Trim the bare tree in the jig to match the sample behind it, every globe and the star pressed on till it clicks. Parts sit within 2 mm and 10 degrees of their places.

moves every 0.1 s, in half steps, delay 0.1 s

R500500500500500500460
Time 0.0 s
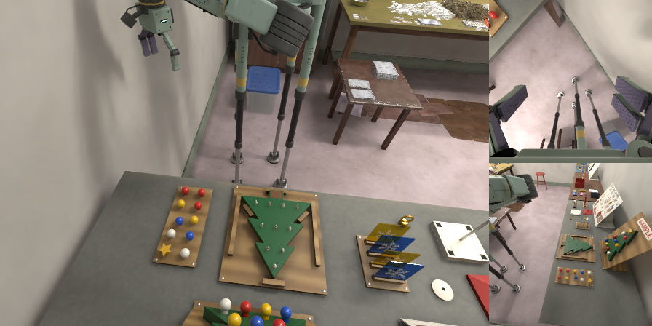C548 R443591428499600497428502570120e524553396

R506504481497496503460
R514510454493490508460
R526518426490482513460
R530524411488478514460
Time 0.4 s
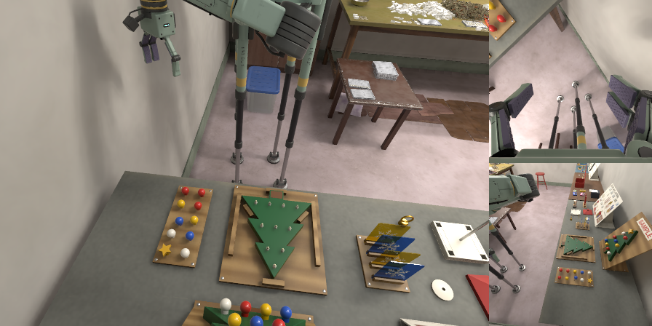C548 R445592422496600493425501566103e528554395

R532528401485478515460
R532530401484478517460e578528493
R533532403484476517460e573532495
R533538403484476517460e572534499
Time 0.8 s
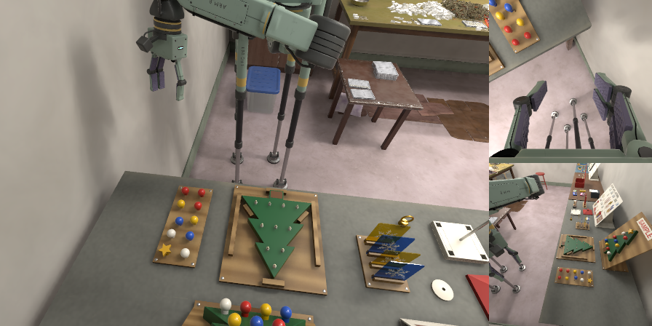C548 R452598401486597482415497552067e545558393

R531542403482476517465e568534502
R531546407482476517500
R531552409484476517500
R528558414484476517500
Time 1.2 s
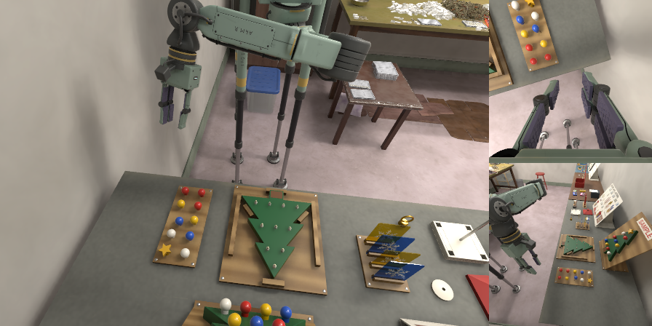C548 R459608380479592467407491537031e559566393

R525566424485478515500
R521570433485478515500
R516564450487484512500
R510550470493490508500
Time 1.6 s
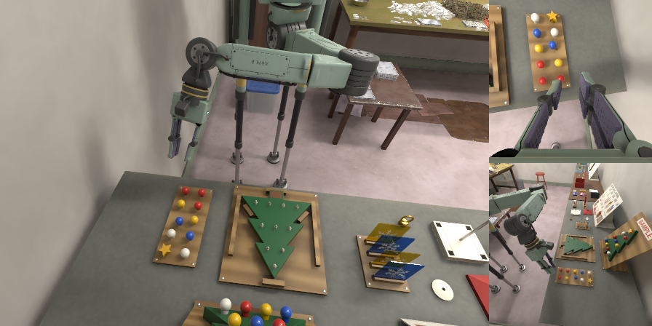C548 R464622364475585454404484522027e569575394

R504530484
hold
R500502500498500499500
hold
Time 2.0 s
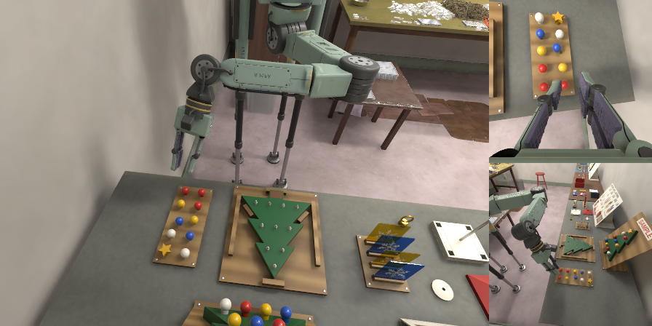C548 R465627361474584452404482520027e571580395

hold
R499518497
R499546493
R498564488
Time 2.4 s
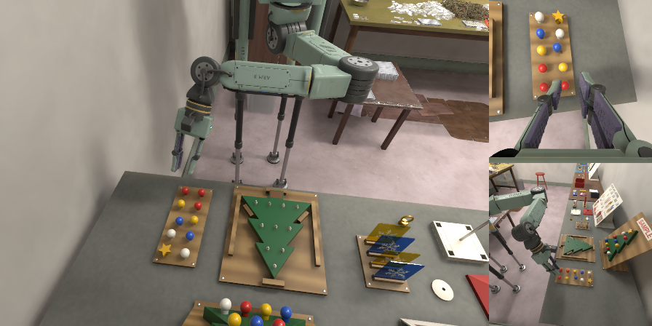C548 R465630361474583451404482520027e571580394

R496566488
R497556492
R499540497
R500528500
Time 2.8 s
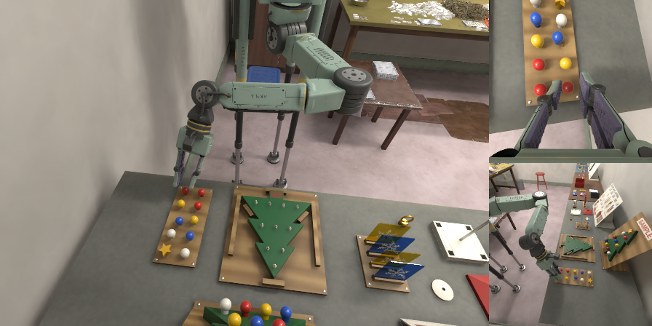C548 R464643359475583451404482520027e570587394

R500524500
R500520500
R502516501
R502508501
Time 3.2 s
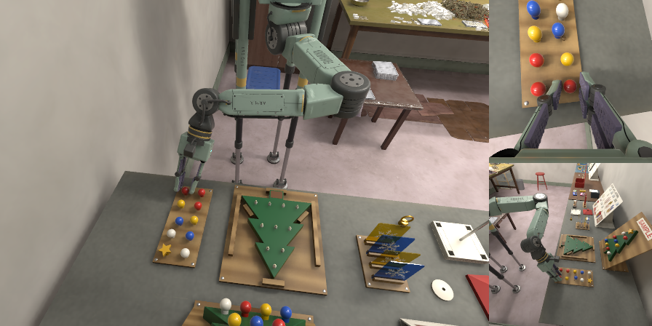C548 R464648359474583451404482520027e570590394

R500504500
hold
hold
R500498500500500500473
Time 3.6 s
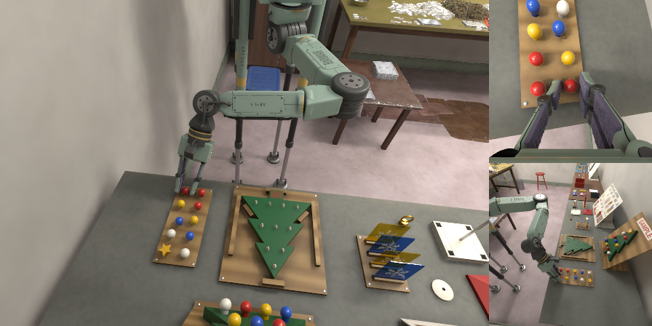C548 R464649359474583451404482520027e570591394

hold
hold
hold
hold
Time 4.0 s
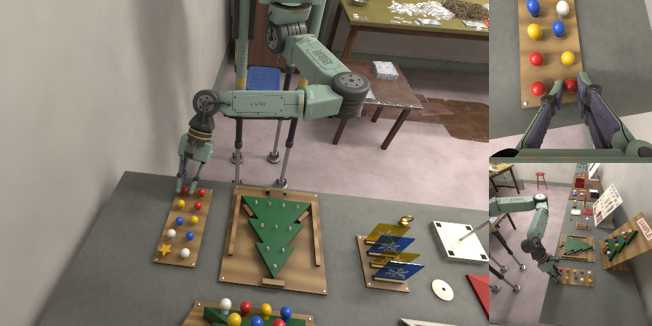C548 R464648359474583451404482520020e570591394

hold
hold
R500488500
R500470500
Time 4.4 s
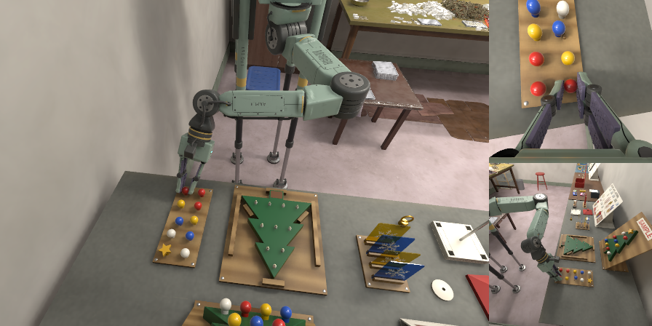C548 R464648359474583451404482520019e570591394

R521454491500498500500
R551448480500496500500
R575454470502494501500
R586464464500492500500
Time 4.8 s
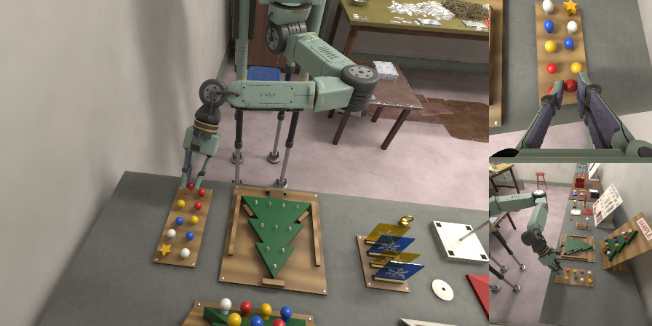C548 R471639356475583451403482518019e575587396

R594472461500492500500
R598480462500492500500
R596486461500492500500
R594492461500490500500
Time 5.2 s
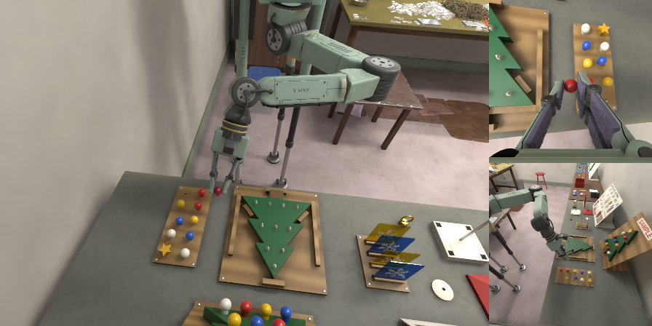C548 R492633348478583449403482513019e590584404

R596496461501490498500
R596500461501492498500
R598504460500492500500
R596508459498492499500
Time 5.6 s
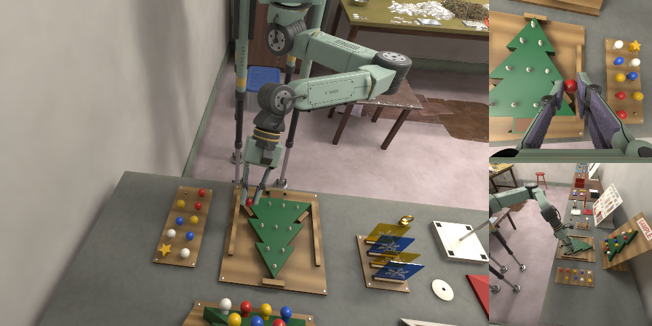C548 R512632339481584449402482506019e601585414

R591512462498492499500
R588516465500492500500e531508536
R570520472500494500500e520504525
R549520481500496500500e516508519
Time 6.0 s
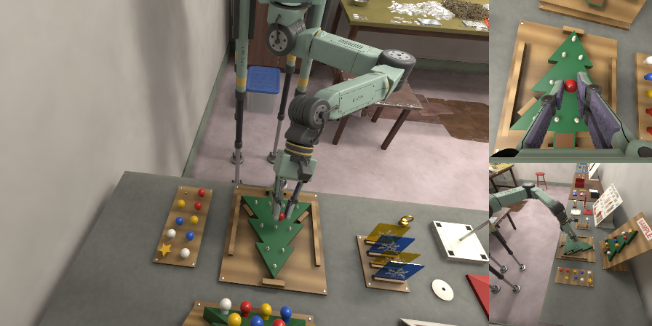C548 R532635331484584447402482501019e609587422

R525512491
R510504496
hold
hold
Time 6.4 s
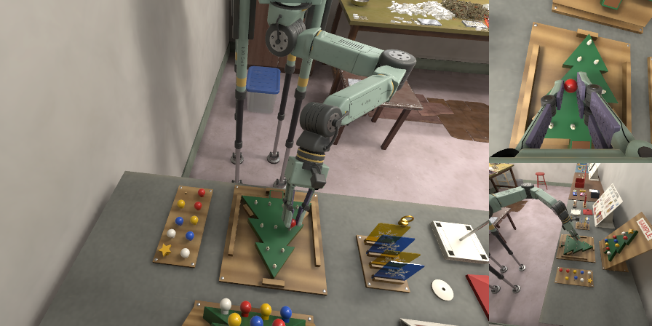C548 R536637329485583447402482500019e611588425

R500512500
R502522501
R502524501
R500520500
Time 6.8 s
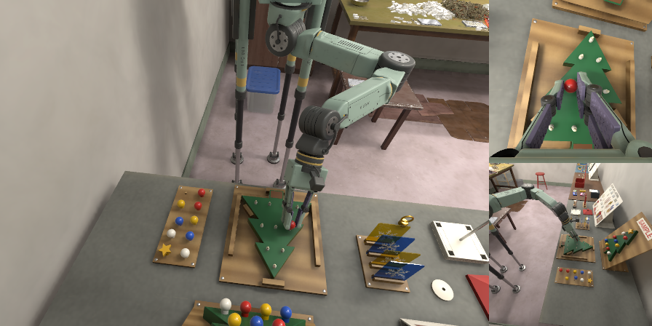C548 R537641329485584447402482500019e611589425

R500520500
R500520500
R499522502
R500524500
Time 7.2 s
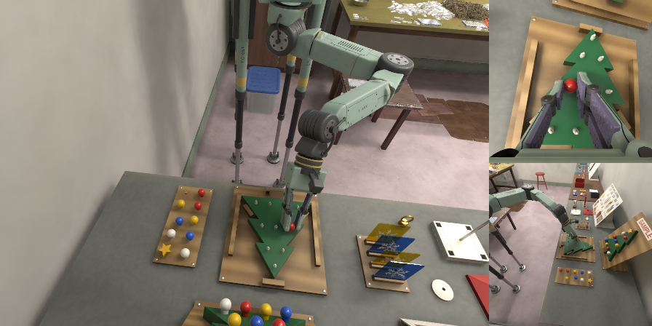C548 R537642329484583446402482500019e611591425

R500524500
R500522500
R500516500
R500508500
R500506500
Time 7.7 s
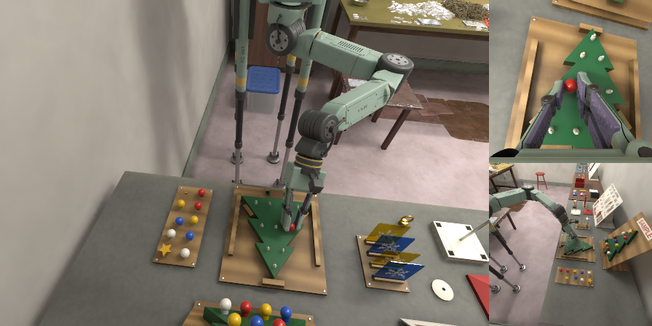C548 R537642329484583446402482500019e611592425

hold
hold
R500500500500500500500
hold
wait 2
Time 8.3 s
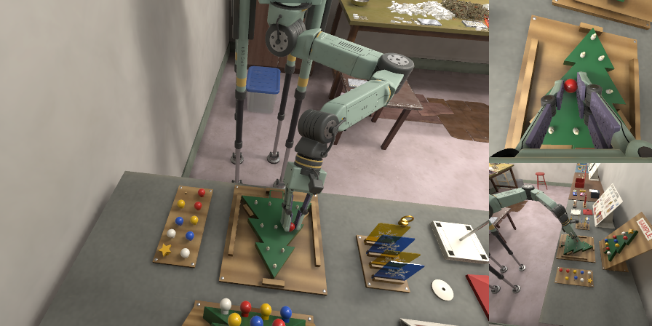C548 R537642329485583447402482500019e611591425

R500500500500500500510
R500500500500500500508
hold
hold
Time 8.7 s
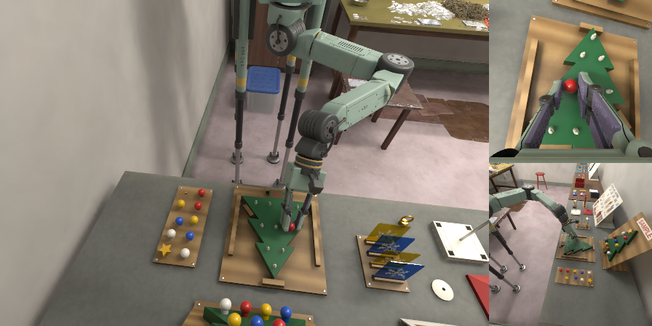C548 R537642329485583447402482500027e611591425

R500494500
R500478500
R487464499
R456456497
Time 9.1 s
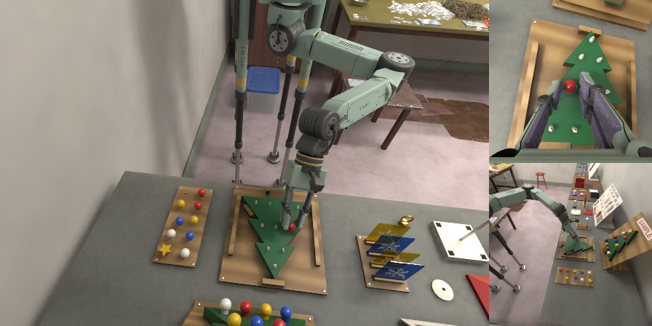C548 R537639329485583447402482500028e611590425

R425456493
R406468492
R402480490
R395490492
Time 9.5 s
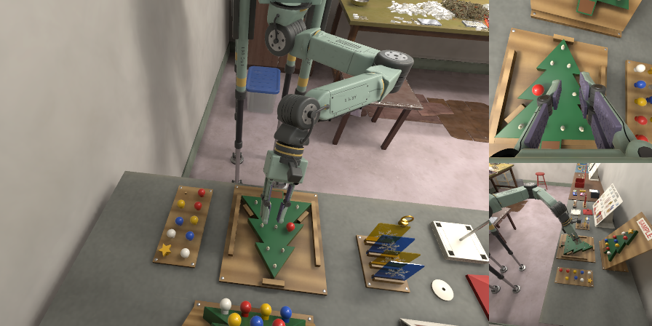C548 R520631328485583447402482500028e604585416

R398498491
R398502491
R398508491
R395516492
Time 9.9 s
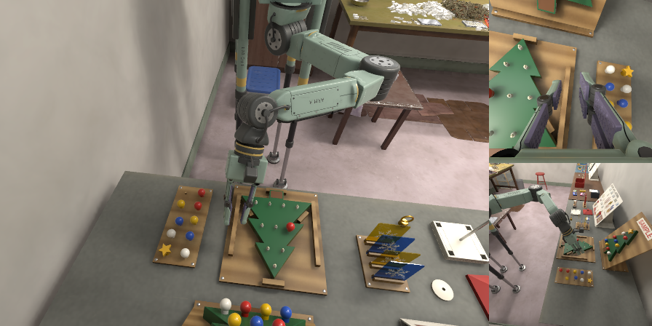C548 R498631326485583447402482500028e589583404

R403524493
R408532493
R425536493
R452536496
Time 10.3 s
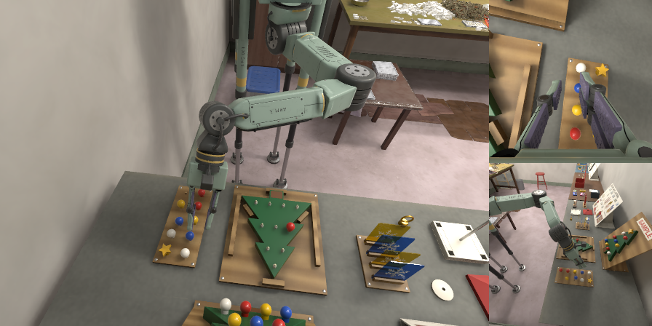C548 R477637324485583447402482500028e571585394

R475528498
hold
hold
R500500500
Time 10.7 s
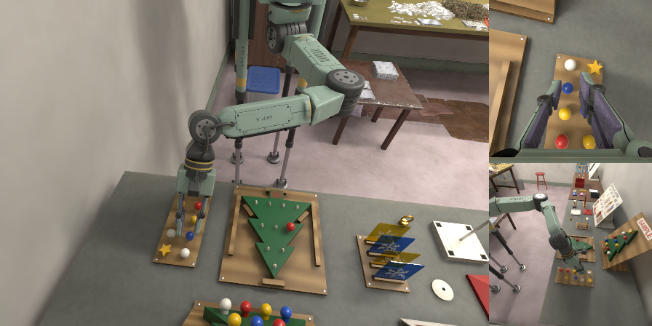C548 R473641324485583447402482500028e565588392

hold
hold
R500512500
R500524500
R500528500
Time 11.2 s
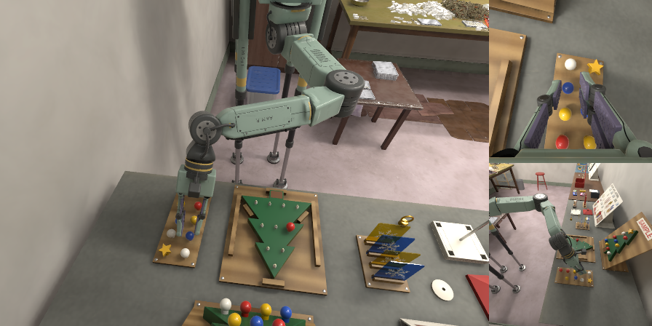C548 R473643324485583447402482500028e565589392

R500526500
R500522500
R500516500
R500508500
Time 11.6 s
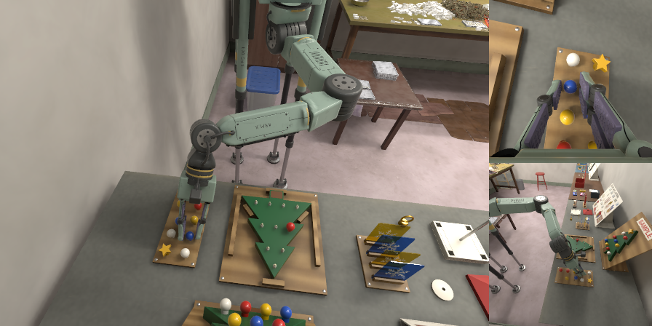C548 R473648324485583447402482500028e565592392

hold
hold
hold
R500500500500500500472
hold
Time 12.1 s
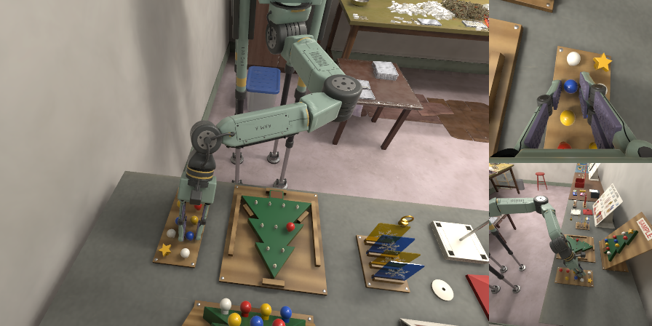C548 R473649324485583447402482500028e565592392

hold
hold
hold
hold
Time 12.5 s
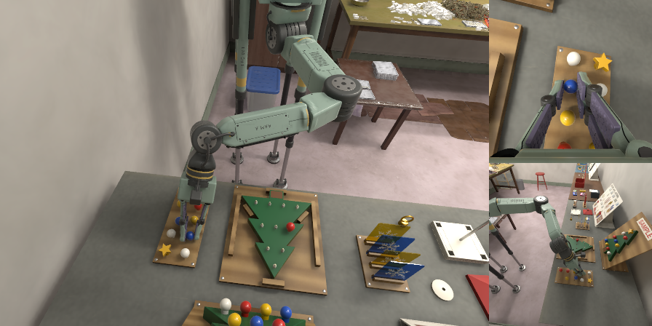C548 R473649324485583447402482500020e565592392

R500490500
R500472500
R517456507
R546448514
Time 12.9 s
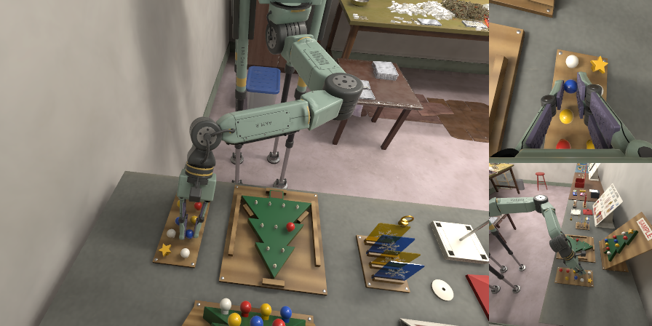C548 R473645324485583446402482500019e565591392

R572450521
R584460526e581472535
R590474528500498500500
R596480530
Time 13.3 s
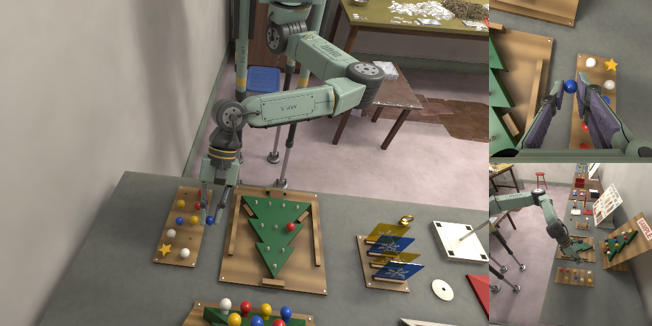C548 R488635329485583446402482500019e578585397

R594488530
R596492529
R596496529
R598500529
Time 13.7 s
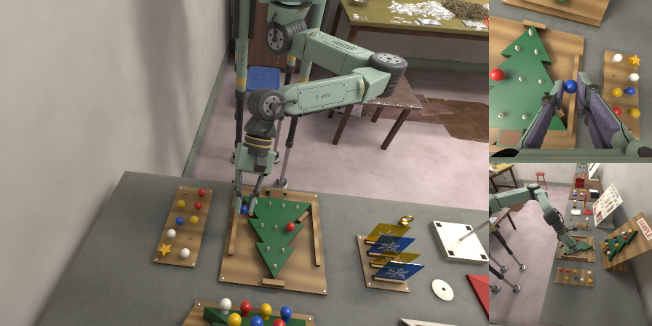C548 R509633335485583446402481499019e596584409

R596504530
R594508530
R590512528
R588518527
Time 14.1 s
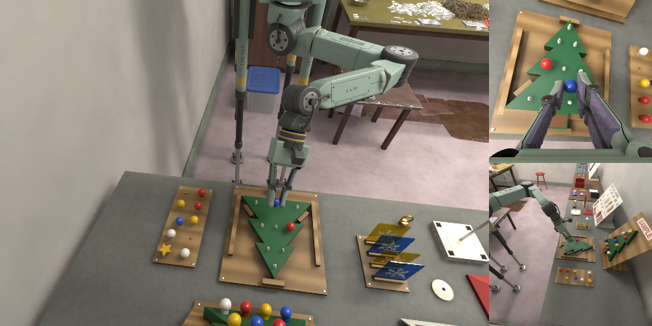C548 R529633341485583446402481499019e611585425

R571520522
R550520516
R529514509
hold
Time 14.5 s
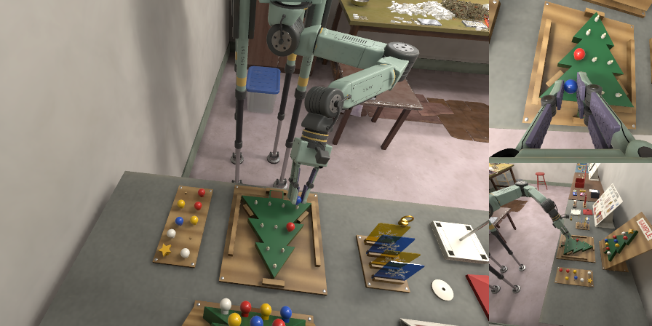C548 R543637346485583446402481499019e619588438

hold
hold
R501500498
R501504498
R499508497
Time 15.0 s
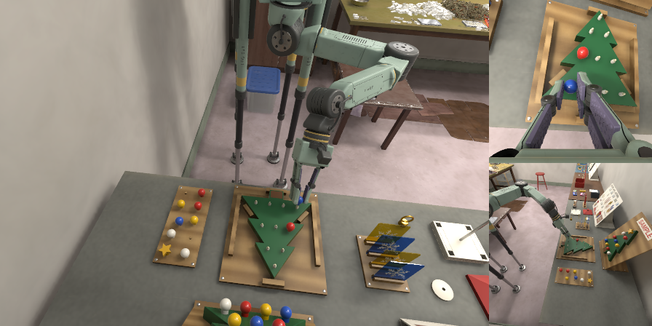C548 R543638346485583446402482499019e620589439

R500510496
R501512498
R500514500
R500516500
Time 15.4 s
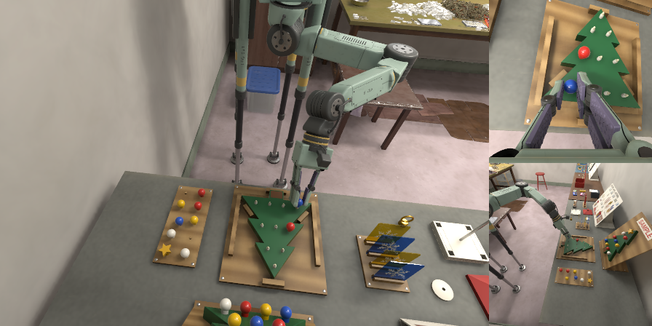C548 R543640345485583446402482499019e619590439

R500520500
R500522500
R500518500
R500520500e502500501
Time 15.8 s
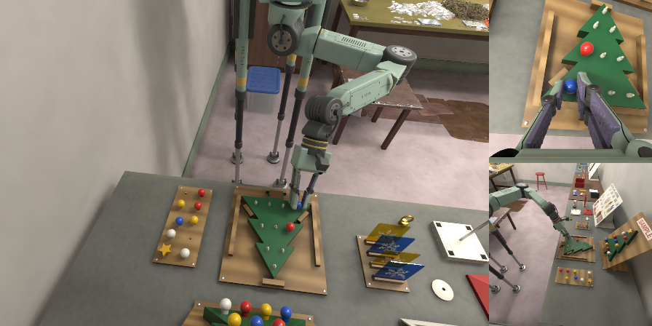C548 R543643345485582445402482499019e620592439

R500520500
R500520500
R500514500
R500506500
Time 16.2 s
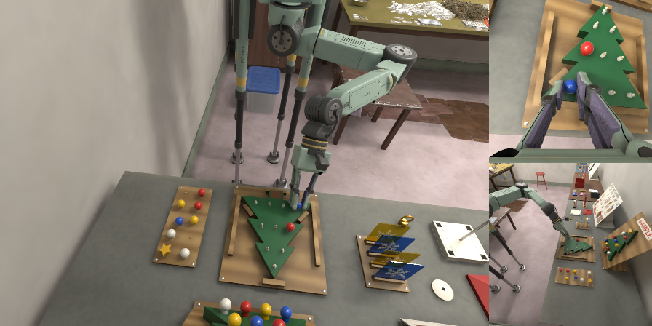C548 R543643345485582445402482500019e620591440

R500502500
hold
hold
R500502500500500500510
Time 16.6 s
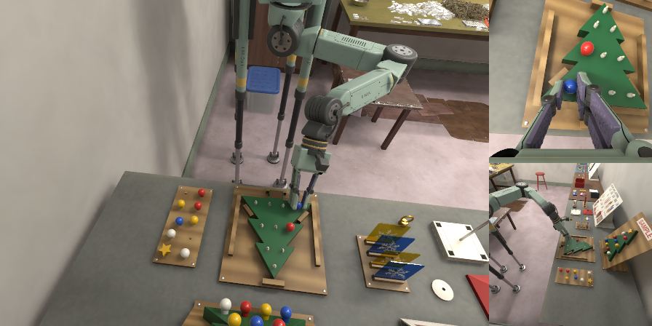C548 R543643345485583446402482499019e620591439

R500502500500500500508
R500500500
hold
R500488500
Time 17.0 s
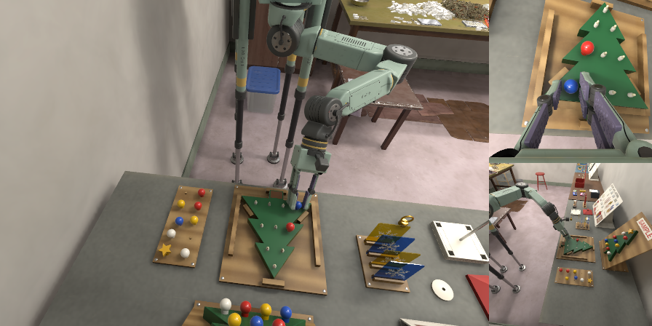C548 R543643345485583446402482499027e620591439

R500468500
R483454493
R453450478500502500500
R424456465
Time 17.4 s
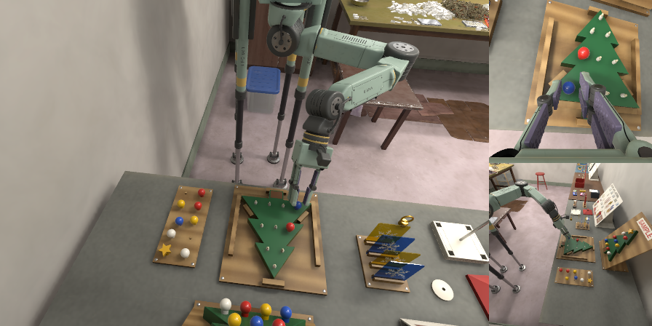C548 R542637345485583446402482499027e619588438

R410470457500504500500
R405482457
R403488456500502500500
R400492455500502500500
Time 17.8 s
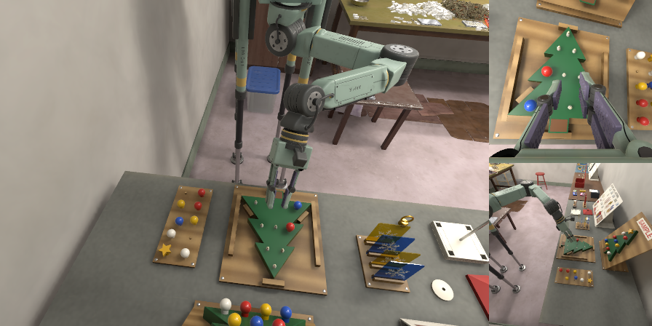C548 R524630337484583447402482501027e608583421

R402498455498504499500
R402504455
R402508455499502502500
R404514454499502502500
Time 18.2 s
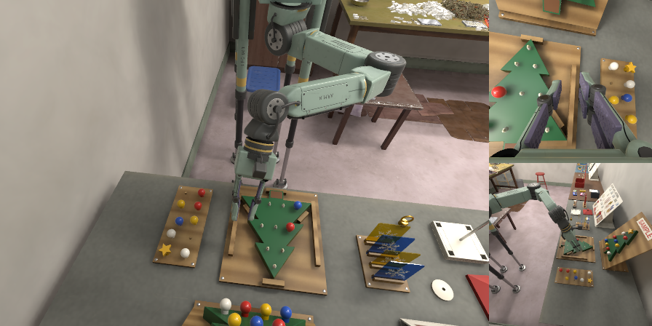C548 R503630327483583447402482503027e591582405

R404522454497504501500
R405530457498504499500
R413536460
R433540468
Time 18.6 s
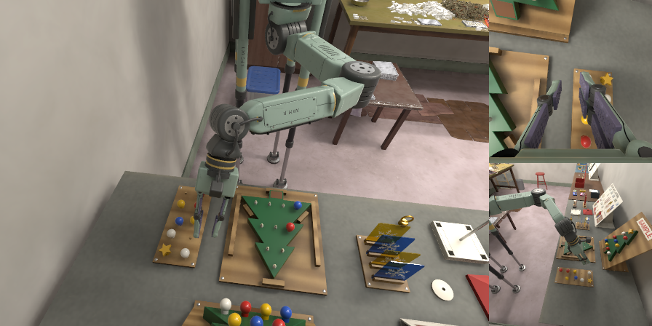C548 R482634318482583448402482505027e572584395

R461538480497502501500
R482526491
R495512496
hold
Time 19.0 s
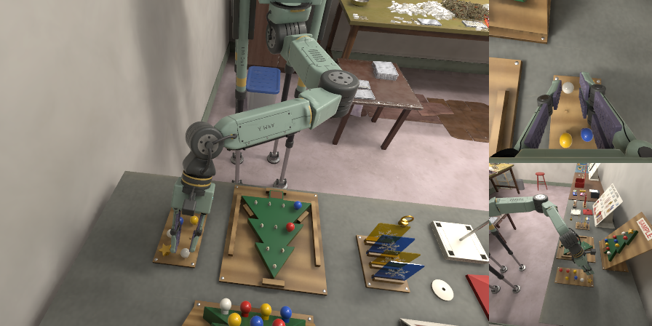C548 R472641313481583447402482507027e561588391

hold
hold
R502512501
R500524500
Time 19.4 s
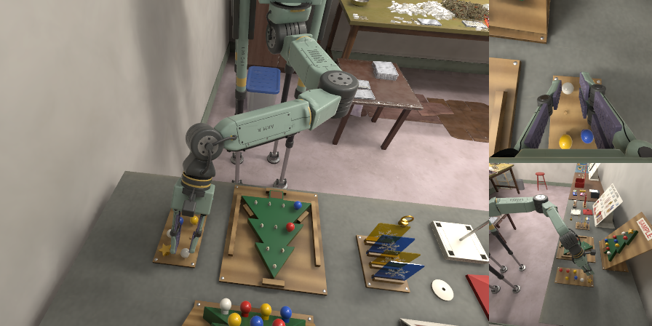C548 R472641313481583447402482507027e561589391

R500530500
R500526500
R500520500
R500516500
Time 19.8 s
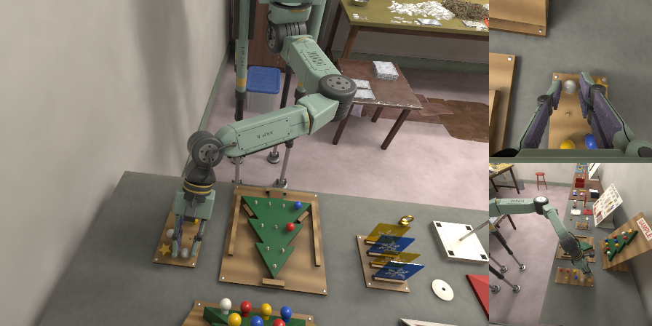C548 R472647313481583447402482507027e561591391

hold
R500502500
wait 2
R500500500500500500473
hold
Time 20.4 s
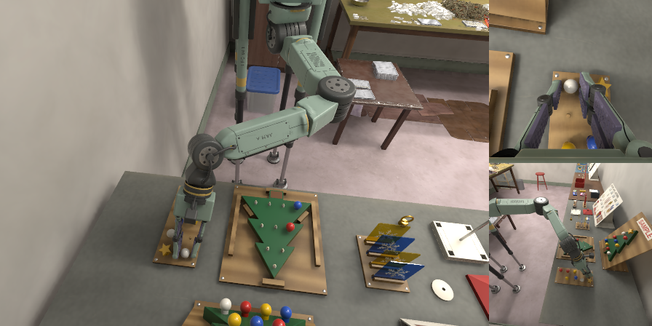C548 R472649313481583447402482507027e561593391

hold
hold
hold
hold
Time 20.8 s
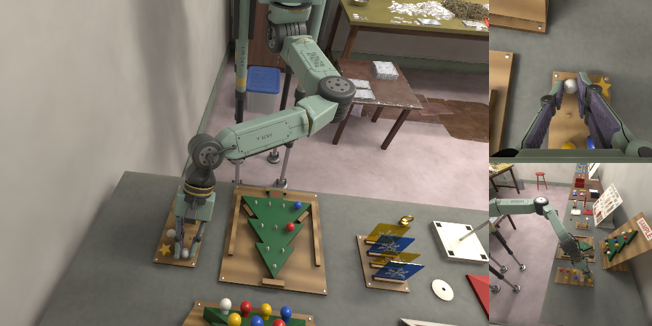C548 R472649313481583447402482507020e561593391

hold
hold
R500490500
R500474500
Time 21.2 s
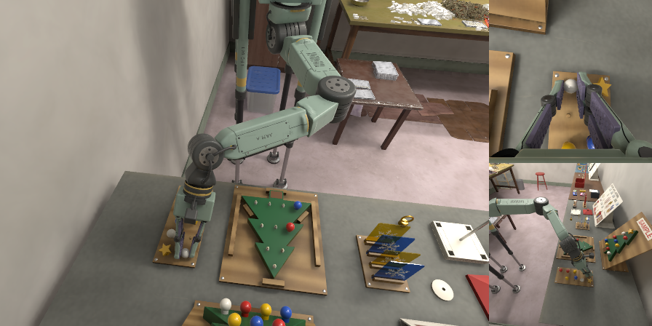C548 R472649313481583447402482507019e561593391

R515456500
R540448501
R566448503
R583456504502500501500
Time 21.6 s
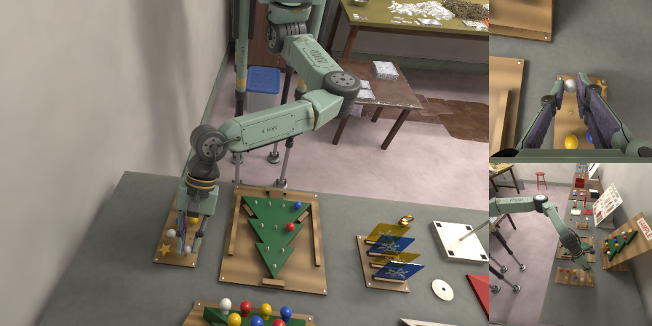C548 R475641313481583447402482507019e565589392

R590470502
R594480504e571484533
R596488503
R594494504
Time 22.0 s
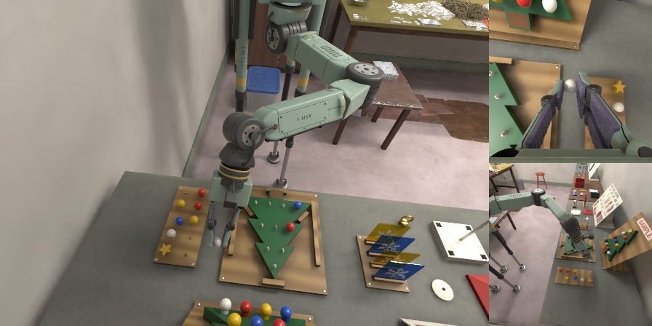C548 R494633314481583447402482507019e580585398

R594500504
R598506503
R594512504
R583518504
